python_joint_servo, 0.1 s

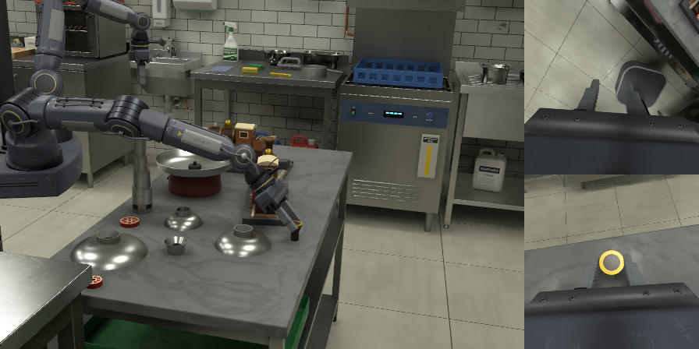R joints 31 75 26 31 -69 33 32, 763 -523 827, 59 -33 -74, -49 -87 0, 36. L joints 4 7 -21 95 -16 70 -11, 381 420 1053, 0 0 -100, 17 -99 0, 38. Torso joints 517. Base. Camera 372 -1928 1441, 20 93 -31, 98 -20 3
right.servo_j([0.539, 1.311, 0.456, 0.547, -1.197, 0.569, 0.567])
right.gripper.move(0.036)
left.servo_j([0.065, 0.129, -0.375, 1.657, -0.284, 1.227, -0.185])
left.gripper.move(0.038)
torso.move(0.517)
base.move(0.000, 0.000, 0.000)

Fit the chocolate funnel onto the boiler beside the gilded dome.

right.servo_j([0.534, 1.312, 0.454, 0.540, -1.190, 0.574, 0.561])
right.gripper.move(0.000)
left.servo_j([0.064, 0.128, -0.374, 1.654, -0.284, 1.232, -0.185])
torso.move(0.516)
